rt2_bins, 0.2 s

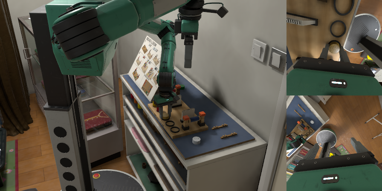R 467 -306 559, 0 0 -100, 0 -100 0, 110. L 368 131 51, 0 0 -100, -87 -49 0, 37. Base. Camera 460 -1191 911, -13 86 -49, 99 14 -2

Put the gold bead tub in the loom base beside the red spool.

0 128 128 128 128 128 128 0 128 128 128 128 128 128 146 128 128 128
